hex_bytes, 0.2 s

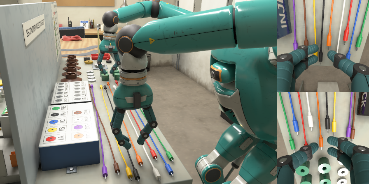R -140 311 1137, -8 100 -2, -97 -8 -23, 16, tips 0 -17 145, 12 16 147, -12 16 147. L -8 315 524, 1 100 0, 97 -1 24, 17, tips 0 17 146, 12 -16 146, -12 -17 147. Base. Camera 1189, 0 34 94, 100 -1 0

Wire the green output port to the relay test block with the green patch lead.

7B15C87C075380B7EADF180080080080080080080080080086DA8A7F1800800800DDF800800800800800800800800800800800800
